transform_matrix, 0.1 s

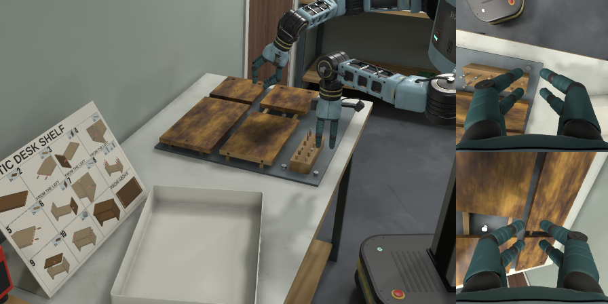R 639 -155 167, 43 -9 -90, 89 -11 43, 22, tips 19 -19 131, 19 20 131, -19 20 131, -19 -20 131. L 486 199 137, -1 0 -100, 25 97 0, 24, tips 19 19 131, 19 -21 131, -19 -21 131, -19 21 131. Base. Camera 800 1471 869, -3 -86 -52, -100 3 1
right matrix: 0.136 0.895 0.425 0.639 0.990 -0.106 -0.094 -0.155 -0.039 0.434 -0.900 0.167; gripper: 0.022; thumb: 0.019 -0.019 0.131; index: 0.019 0.020 0.131; middle: -0.019 0.020 0.131; ring: -0.019 -0.020 0.131
left matrix: -0.969 0.248 -0.012 0.486 0.248 0.969 0.004 0.199 0.013 0.001 -1.000 0.137; gripper: 0.024; thumb: 0.019 0.019 0.131; index: 0.019 -0.021 0.131; middle: -0.019 -0.021 0.131; ring: -0.019 0.021 0.131
base: 0.000 0.000 0.000

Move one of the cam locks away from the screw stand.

right matrix: 0.264 0.864 0.429 0.645 0.964 -0.225 -0.139 -0.150 -0.024 0.450 -0.893 0.156; gripper: 0.003; thumb: 0.019 -0.013 0.129; index: 0.019 0.009 0.128; middle: -0.019 0.009 0.128; ring: -0.019 -0.009 0.128
left matrix: -0.941 0.337 -0.029 0.482 0.336 0.942 0.015 0.197 0.032 0.005 -0.999 0.126; gripper: 0.019; thumb: 0.019 0.016 0.130; index: 0.019 -0.016 0.130; middle: -0.019 -0.016 0.130; ring: -0.019 0.016 0.130
